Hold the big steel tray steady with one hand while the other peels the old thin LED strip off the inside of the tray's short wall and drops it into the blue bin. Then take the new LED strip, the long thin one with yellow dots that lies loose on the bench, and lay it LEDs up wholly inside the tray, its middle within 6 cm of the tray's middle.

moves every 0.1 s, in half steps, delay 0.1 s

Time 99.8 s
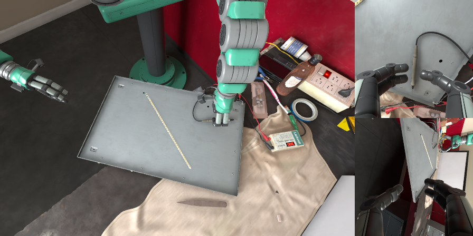C566 R402636330581550470547413483045t500468646i512530647m488530647e348551391 L540645317500599490495510599020t500519630i512483631m488482631e540570387

L503512496502502500500
L509522495506502501500e497546483
L509526495e491552480
L509524497504500499500e488548486
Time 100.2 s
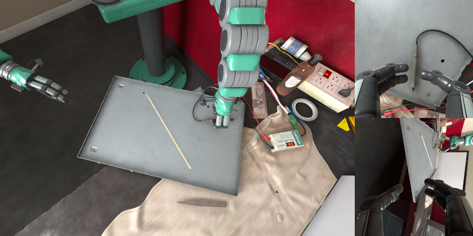C566 R402636330581550470547413483045t500468646i512530647m488530647e348551391 L541648317499600492495508600020t500519630i512483631m488482631e539575385

L506522499e488532490
L502516498502500498500e491510494
R500500500 L502514498e492494497
L498514500e494488499
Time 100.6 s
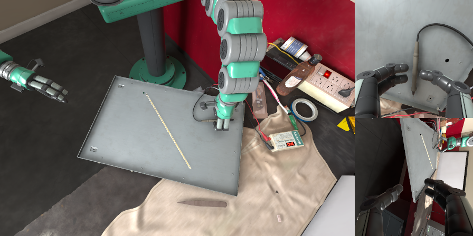C566 R402636330581550470547413483045t500468646i512530647m488530647e348551391 L542652316500600494496506600020t500519630i512483631m488482631e538582383

L500514502e498490500
L498510498
L500506498
hold
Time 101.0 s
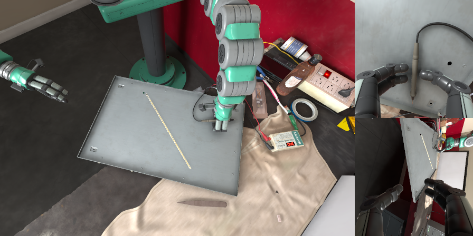C566 R402636330581550470547413483045t500468646i512530647m488530647e348551391 L542656316500600495495505600020t500519630i512483631m488482631e537582383

hold
hold
L500502500t500496500i500503499m500503500
L500504502t500494500i500506499m500505500
L500502502t500494500m500505500
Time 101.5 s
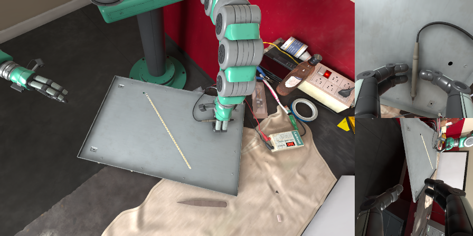C566 R402636330581550470547413483045t500468646i512530647m488530647e348551391 L542656316500600494495506600018t500518630i512483631m488482631e537581383

Li500505500m500505500
Lt500497500i500505500m500505500
Lt500497500i500502500m500505500
Lt500501500m500501500
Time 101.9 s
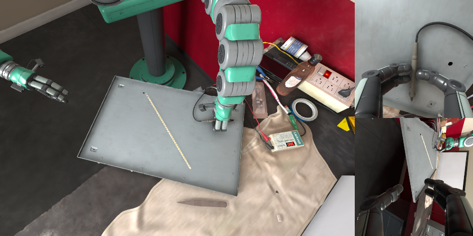C566 R402636330581550470547413483045t500468646i512530647m488530647e348551391 L542656316500600494495506600007t500513630i512489631m488488631e537580383

Lt500499498i500501499m500501499
Li500502499
L504500503500494500500t500497498i500503499m500502499
L510500504500486500500
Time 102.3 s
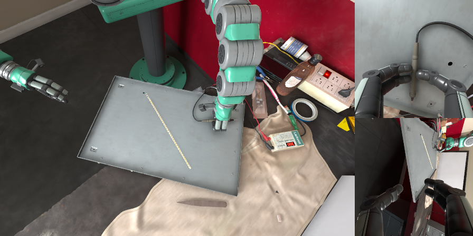C566 R402636330581550470547413483045t500468646i512530647m488530647e348551391 L542656317500600494495506600006t500513629i512489630m488489631e537580383

L512500504500482500500
L512498502500480500500
L512498502500480500500i500502499
L513500504498480500500t500498499m500503499
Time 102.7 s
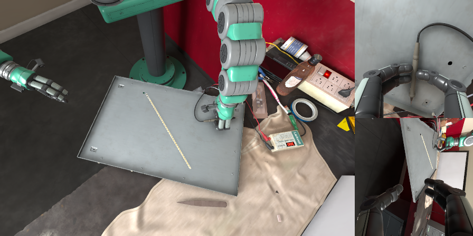C566 R402636330581550470547413483045t500468646i512530647m488530647e348551391 L545656317501600494483506598006t500512629i512490630m488489631e538578383

L513502504498480500500
L513500504500480500500
L512500504500482500500
L508502503500486500500
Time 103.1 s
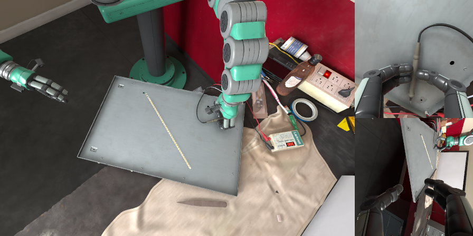C566 R402636330581550470547413483045t500468646i512530647m488530647e348551391 L547656318502600494468506595005t500512629i512491630m488489631e538575384

L506502503500492500500
hold
hold
L500502500
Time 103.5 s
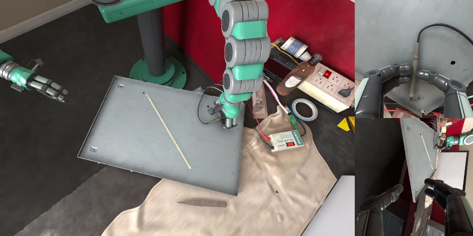C566 R402636330581550470547413483045t500468646i512530647m488530647e348551391 L549656319502600494462506592005t500512629i512491630m488490631e539574384

hold
Rt500495500i500506500m500505500 Lt500499500i500501500m500501499
R498498500t500489500i500511500m500511500 Lt500500501i500501500m500501500
R496498501t500485500i500516500m500515500 Lt500501500i500499500m500499500
R496498501t500483500i500518500m500517500 Lt500502500i500498500m500498500
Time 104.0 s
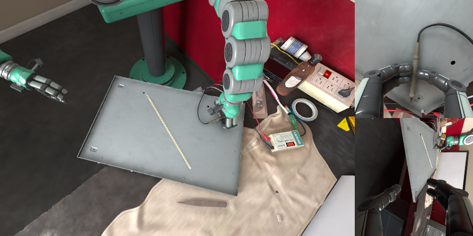C566 R402635330581550470547413483059t500461646i512537647m488537647e348551391 L549656319502600494462506592005t500512629i512491630m488489631e538574384

R496498501t500482500i500518499m500518500 L500490500t500503500i500497500m500497500
R496496501t500484500i500518499m500519500 L500468502t500503500i500496500m500497500
Rt500482499i500518499m500516500 L497450506500496500500t500504500i500494500m500495500
R498498502t500483500i500517500m500517500 L492442509498492502500
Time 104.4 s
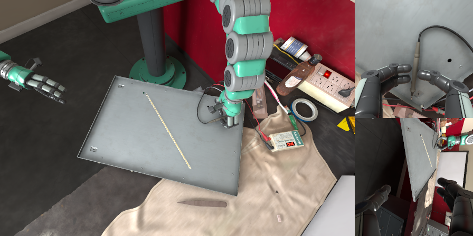C566 R401635331581550470547413483097t500442646i512556647m488557647e348551391 L549653319502600494462507592011t500515629i512488630m488487631e538572385

R496498501t500490501 L486442514497484506500t500504500i500495500m500496500
R496498501t500496500i500505500 L481442517495476507500t500508500i500491500m500492500
R496498501t500497499 L478450523494470509500t500513501i500487500m500487500
R496496501t500498499 L478446523492468511500t500515504i500484505m500483505
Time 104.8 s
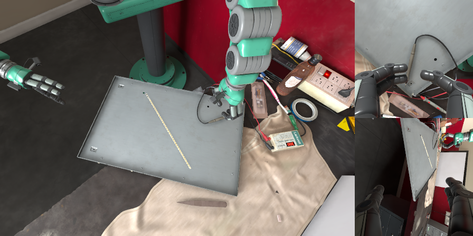C566 R400635331581550470547413483126t500427646i512574647m488574647e347550392 L545639322499600490449508585026t500522629i512479630m488479631e537557389

R498496502 L476446522492468511500t500515509i500484511m500483511
R498498502 L476448524494468511500t500516514i500486513m500487513
R496498501 L478446523492468509500t500516512i500485510m500486510
R496498501 L476450522494468509500t500516506i500485505m500485505
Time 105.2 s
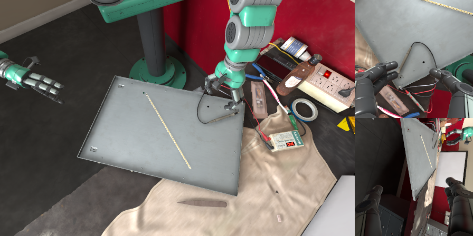C566 R400634331581550470547413483126t500425645i512574647m488574647e347550392 L540628328495598483429508569067t500543641i512459643m488459643e536540398

R497498504 L476448522494468511500t500517502i500484502m500484502
R498498502 L478450525494468511500t500519500i500481501m500481501
R498498502 L478448525492468509500t500517500i500479500m500479500
R498498502 L476448522492468509500i500485500
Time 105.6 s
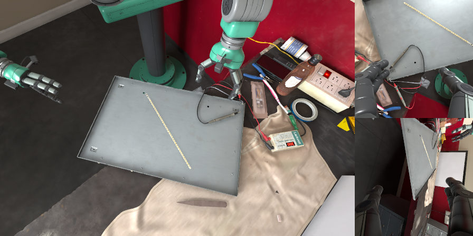C566 R399634332581550470547413483126t500425645i512574647m488574647e346550393 L535618332493597477415506552104t500562646i512441646m488441647e534527407

R496498501 L478450523494470511500i500493500
R496498501 L481454519494472509500t500505499
R498498502 L483464517495476507500t500502499
R498496502 L486474514497482506500t500501500
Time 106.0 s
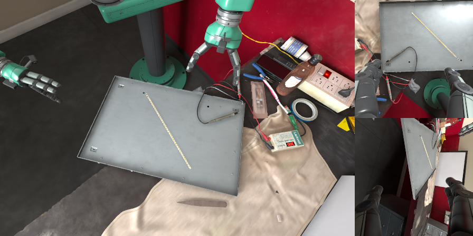C566 R398633332581550470547413483126t500425645i512574647m488574647e346549393 L530606337493595468404502528126t500575645i512426646m488426646e531517416

R498498502 L493484507499490504500
hold
R500500500
hold
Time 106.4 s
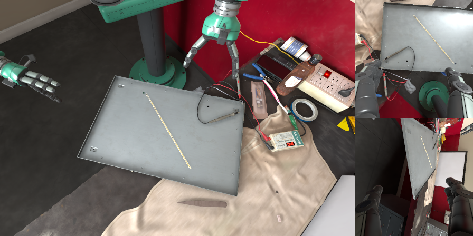C566 R398633332581550470547413483126t500425645i512574647m488574647e346549393 L529603339493594467402500522126t500575645i512426646m488426646e529513420

hold
hold
hold
hold
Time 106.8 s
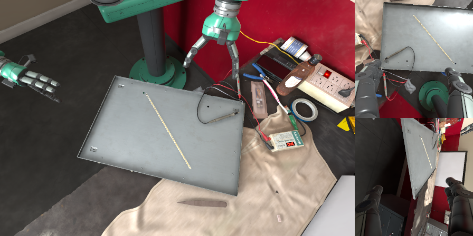C566 R398633332581550470547413483126t500425645i512574647m488574647e346549393 L529603338492594467403500522126t500575646i512426646m488426646e529513420

hold
hold
hold
